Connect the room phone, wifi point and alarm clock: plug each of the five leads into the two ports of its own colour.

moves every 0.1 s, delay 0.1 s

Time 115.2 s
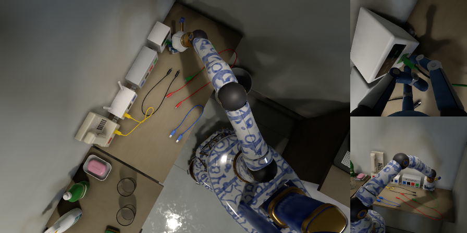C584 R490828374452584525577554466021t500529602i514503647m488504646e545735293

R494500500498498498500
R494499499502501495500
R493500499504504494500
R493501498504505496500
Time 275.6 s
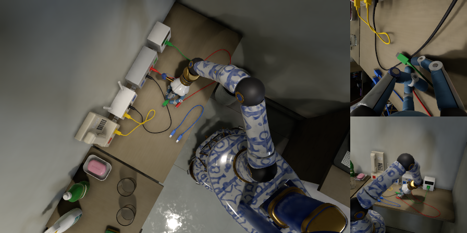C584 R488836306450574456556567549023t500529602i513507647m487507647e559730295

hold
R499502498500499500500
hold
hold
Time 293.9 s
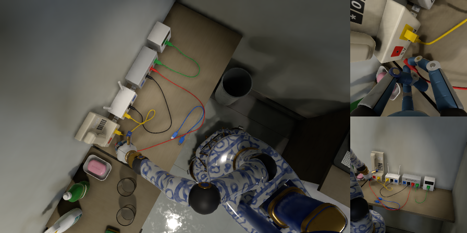C584 R431829250448579531569561461018t500529602i510501645m488501646e519723210

hold
hold
R495501504
R490502507
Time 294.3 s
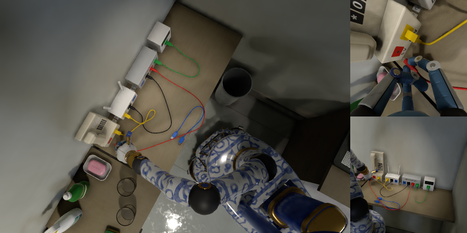C584 R430829250447579531569561461018t500529602i510501645m488501646e519724210

R490501507
R492500505
R493499504
R494499504
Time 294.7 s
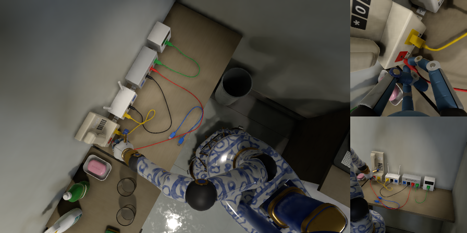C584 R427829252447579531569561461018t500529602i510501645m488501646e517726212

hold
hold
hold
hold
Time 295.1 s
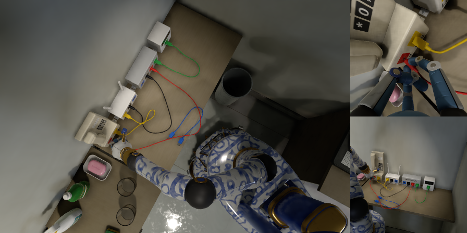C584 R425829253447579531569561461018t500529602i510502645m489503646e516726214

R499500503499496499500
R498500504499493498500
R498499504499494498500
R498499502499497498500
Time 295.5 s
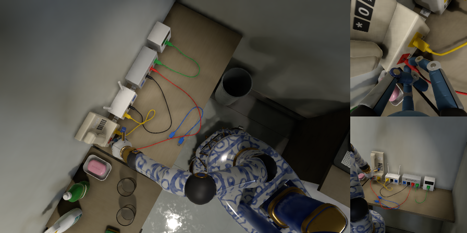C584 R425829254447580527572559464018t500529602i510503645m489503646e516725218

R497499501498503498500
R497499500499509498500
R497500499500511499500
R496500498500511501500
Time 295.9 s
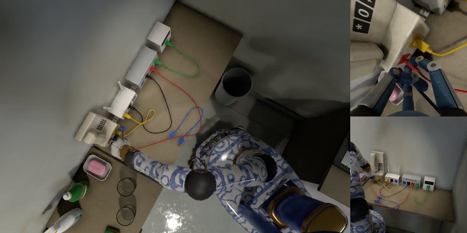C584 R425829254451583527573556460018t500529602i511503645m489504646e516725219

R498500500501505502500
R498500501501498502500
R499501503501492502500
R500500504500489501500
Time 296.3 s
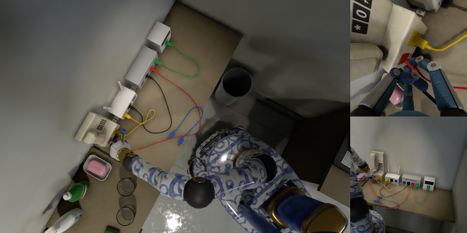C584 R424829253452582531569558456018t500529602i511503645m489504646e515727214

R499499504500493499500
R498499502499498498500
R497500500499503500500
R497500501500505501500
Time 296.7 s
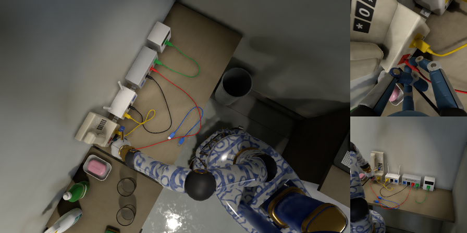C584 R425829254450582526573557463019t500529602i511503645m489504646e516725220

hold
R498500501
hold
hold
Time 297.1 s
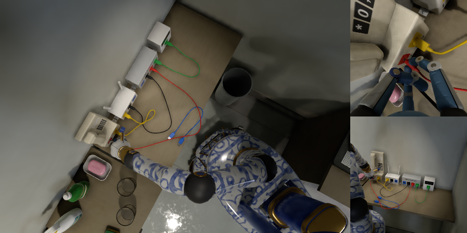C584 R425829254451582528571557460019t500529602i510503645m489504646e516726218

R499500501
R500500501
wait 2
Ri503503499m497502499
Ri510506499m490506500
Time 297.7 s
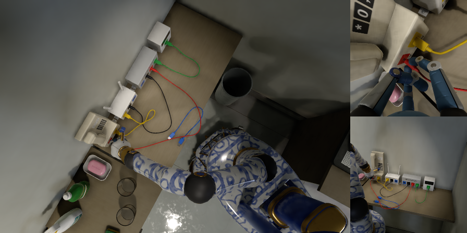C584 R425829254450582528571557460019t500529602i510503645m489504646e516725218

Rm490506499
Ri510506500m491505500
Ri501502502m500501501
Ri497500502m504499501
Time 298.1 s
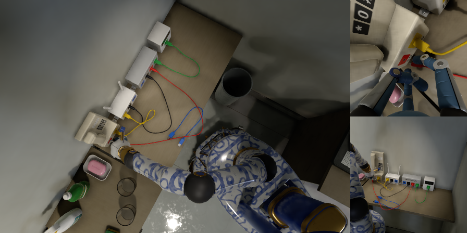C584 R424829254450582529571557460032t500529602i520509644m480510645e516726218

Ri495499502m506498501
Ri496499501
hold
Rm501500500
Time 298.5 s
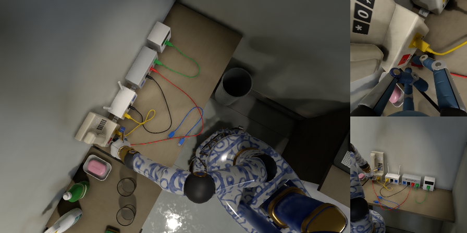C584 R425829254450582529571557460028t500529602i517509647m484509647e516726218

Ri499500500
hold
R501498500
R504489500500499500500
R510480501501496501500
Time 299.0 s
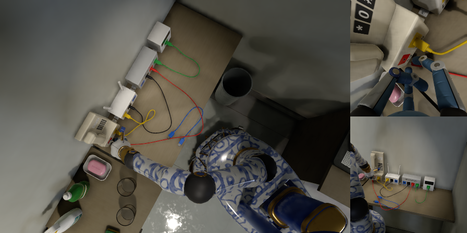C584 R425829254450582528571557460027t500529602i515509647m485509647e516725218

R525481505501489502500
R540487507501482502500
R547492508501479503500
R549494507500477504500e537474547
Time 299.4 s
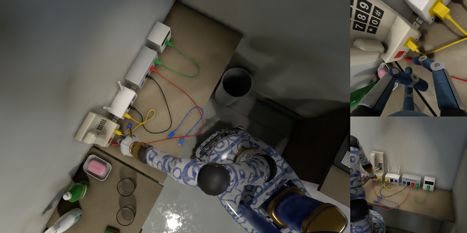C584 R435822255444580522575560472027t500529602i515509647m485509647e526714225

R550497507500476503500e538480549
R550499507500477503500e537485547
R550499508499477504500e534490541
R550501507499476503500e530493533
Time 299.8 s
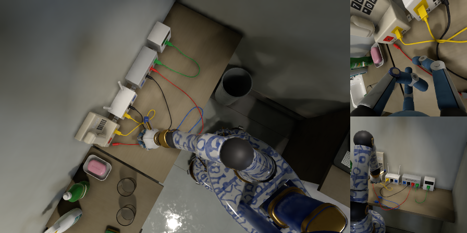C584 R458820259435576500576565502027t500529602i515509647m485509647e541705244

R551503507498476503500
R550504508498477503500
R550506508498477503500
R549507508497477502500
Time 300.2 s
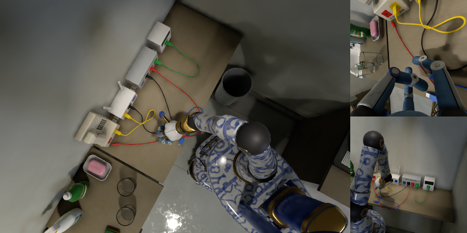C584 R480820261435572476567569526027t500529602i515509647m485509647e553703255

R549509509497477502500
R546510508497478502500
R529507505498486501500
R510503502
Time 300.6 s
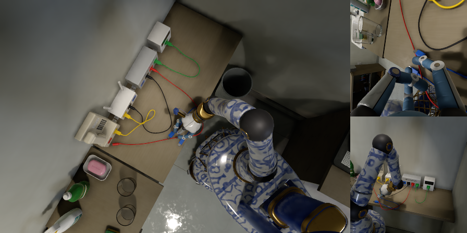C584 R498823263442569456554573542027t500529602i515509647m485509647e556706265

hold
hold
Ri503502500m497502500
hold
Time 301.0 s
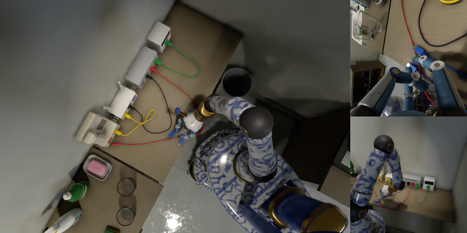C584 R501824264444568453552573544027t500529602i515509647m485509647e556706267

hold
hold
hold
hold
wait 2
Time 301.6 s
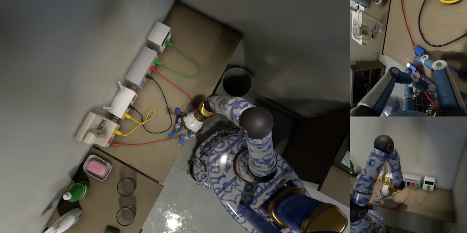C584 R500824264444568453552573544031t500529602i518511647m482510647e556706267

hold
Rt500496511i498499500m489506500
Rt500483529
Rt500475534
Rt500470530
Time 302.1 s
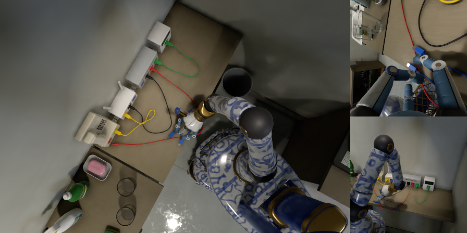C584 R500824264444568453552573544031t500520622i517510647m473515647e556707267

Rt500477518m498501500
Rt500485510
Rt500493504
Rt500498501
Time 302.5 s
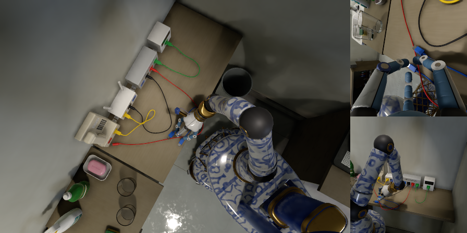C584 R500824264444568453552573544025t500492646i516510647m471517647e556706267

hold
hold
hold
R491504501506504490500
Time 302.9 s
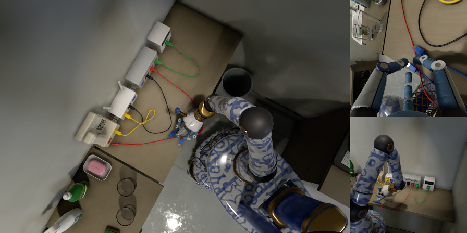C584 R500824264444568453552573544026t500491647i516510647m471517647e556706267

R481508502511508480500
R477509502513510476500
R478509504513510476500
R481510504511509480500
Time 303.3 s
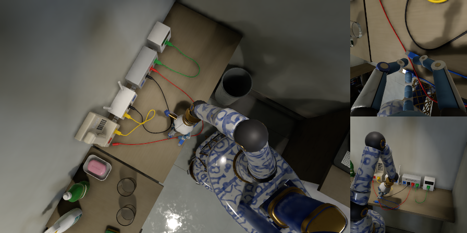C584 R494828265462588470575548546026t500491646i516510647m471517647e552704257

R485513503508506485500
R492514502504503491500t500499500
R498514501
R502510499499500501500
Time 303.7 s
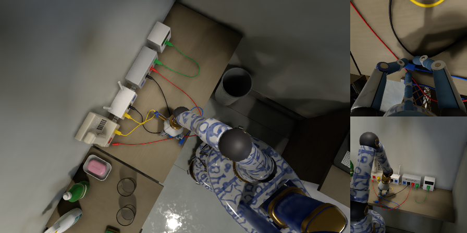C584 R488834267478596481585529544026t500490646i516510647m471517647e541707251

R504506497497498504500
R505502498494495508500
R505500498492493510500
R505500498490493511500i500501500
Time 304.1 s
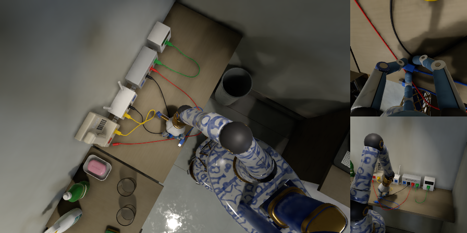C584 R490836266472592474581538546026t500490646i517509647m471517647e542708256

R505500498490493511500
R505500498490492510500
R504500497491491509500
R504500497495488505500
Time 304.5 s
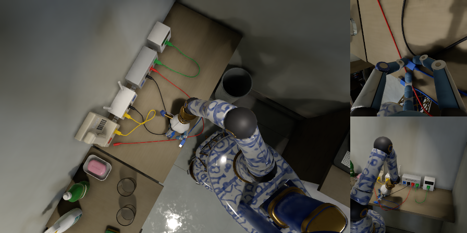C584 R492835264462582458568556548027t500490646i517509647m471517647e546711267

R505500497499487500500
R503500498501491499500
R501500499
hold
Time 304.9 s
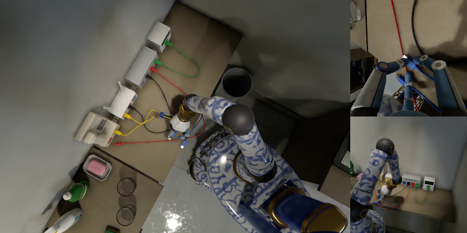C584 R493835263467581451559558556027t500490646i517510647m471517647e545713270

hold
Ri498499500m509495500
Rm511494500
hold
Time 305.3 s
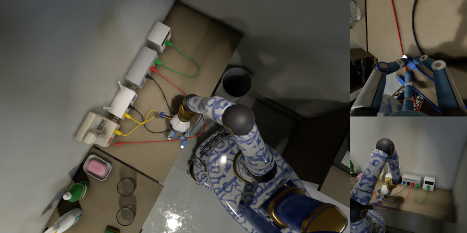C584 R493835263467581451559558556023t500490646i516509647m474515647e545713270

hold
hold
hold
hold
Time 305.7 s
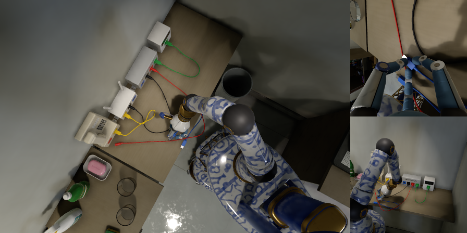C584 R493835263467581451559558556017t500490646i515509647m481511647e545713270

hold
hold
hold
R501503499498500509500
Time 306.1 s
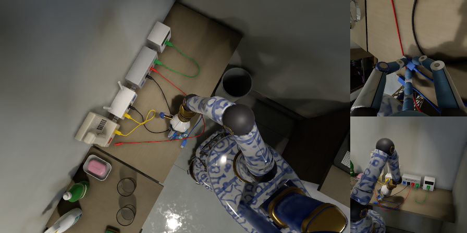C584 R493835263467581451559558556017t500490646i515509647m481511647e545713270

R501506498497501517500
R501504500498501513500
R500503500t500501500
Rt500502500i501503501m500506501
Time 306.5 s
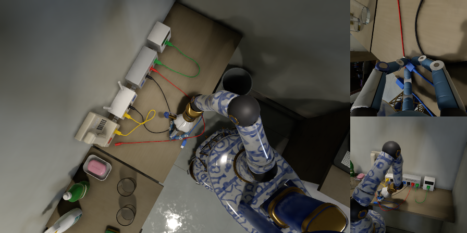C584 R493836263455573449549568554015t500489647i514507646m482508646e549716277

Rt500503500i502504502m500508502
Rt500503500i503505503m500511503
Rt500512494i493498501m511502501
Rt500522485i483492493m517496496
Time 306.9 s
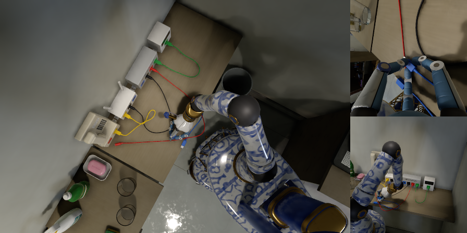C584 R493836262454573449549568554014t500491647i514508647m483509646e550716277

Rt500519486m519496494
Rt500515489i485495492m516499494
Rt500512491i485495492m516500494
hold
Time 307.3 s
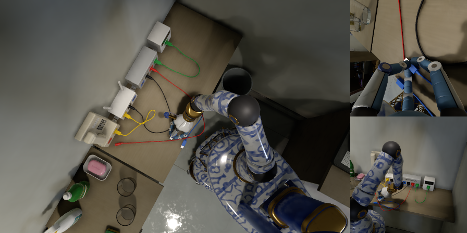C584 R493836263454573449549568554006t500498643i512507647m485507647e550716277

Rt500512492
hold
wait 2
R499499500500500501500
R499497500499500501500
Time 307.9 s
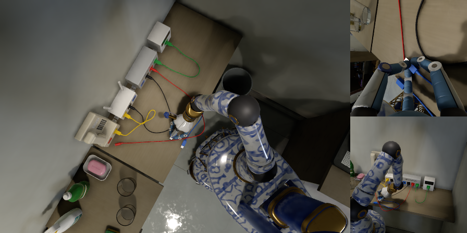C584 R493836262454573449549568554006t500498643i512507647m485507647e550716277

R500497500
hold
hold
hold
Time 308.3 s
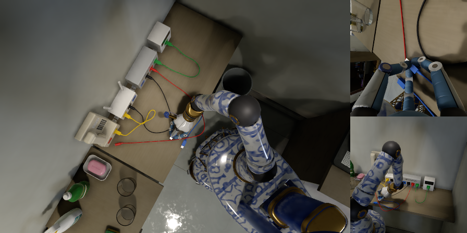C584 R493835262454572448548569554007t500499642i512509647m486510648e550715277

Rt500517485i484489490m517488490
Rt500518484i483488489m518487489
hold
Rt500505496i483491490m518491490
Rt500497503i483493491m517493491
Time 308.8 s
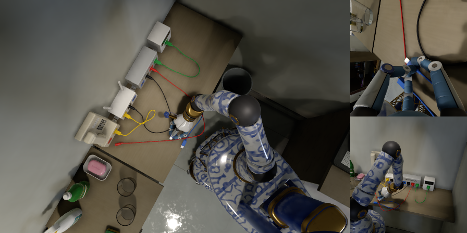C584 R493835263454572448548569554011t500511631i513506647m486507647e550715277

Rt500490508i484497492m517497492
Rt500492506i484501493m516500493
hold
hold
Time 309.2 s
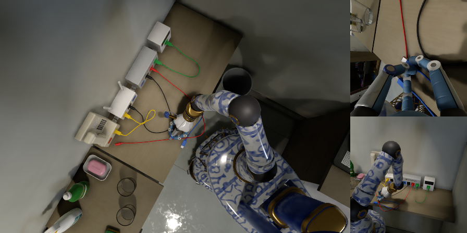C584 R493835262454572448548569554009t500510632i512503646m486504647e550715277

hold
R500498501
R500496501
R500496500
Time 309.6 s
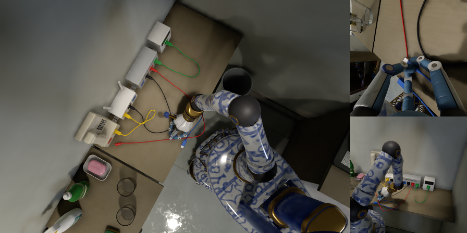C584 R493835263454572448548569554008t500507634i512505647m486506647e550715277

hold
hold
hold
hold
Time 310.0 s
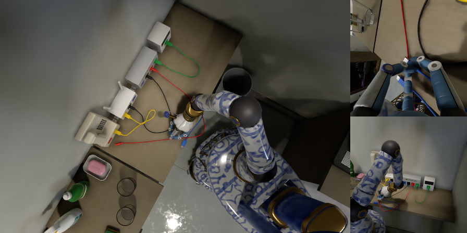C584 R493834263454572448548569554008t500507634i512506647m486507647e551715276

Rt500515486i483492490m519491490
Rt500524476i482491489m520491489
Rt500523476i482492489
Rt500515478i481498491m519496491
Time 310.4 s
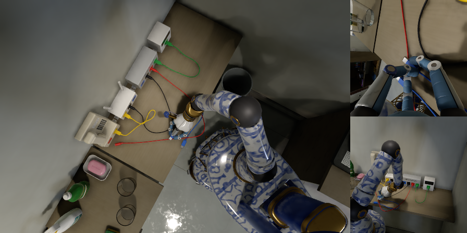C584 R493834263454572448548569554016t500520622i513502646m486503647e551715276

Rt500503489i481500492m518498492
Rt500497494
Rt500495499m519498491
hold
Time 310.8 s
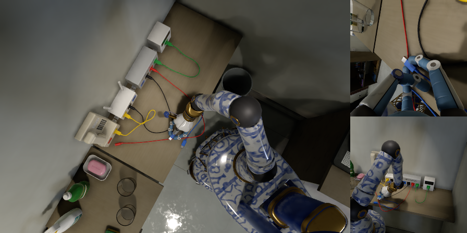C584 R493834263454572448548569554023t500532602i513501646m486502647e551715276

hold
R498491504500501500500
R494482510500502500500
R490482520500504500500
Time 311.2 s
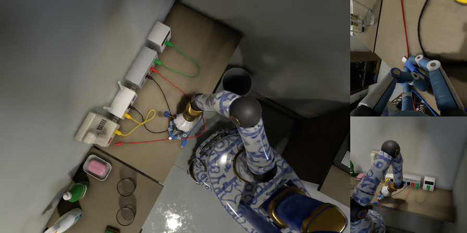C584 R493834263454572448549569553021t500529602i513501646m486502647e551714275

R487486529500506500500
R485489535500508500500
R484490537500510500500
R485492536500513500500
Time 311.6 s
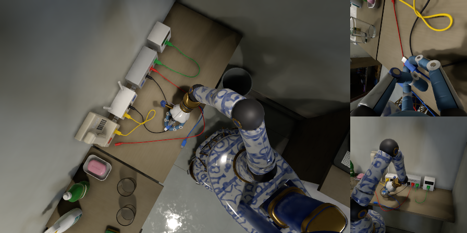C584 R488826273450572452552569550021t500529602i513501646m486502647e552713274

R488494536501517500500
R490495535501521500500
R490496534500525500500
R491497533500528500500
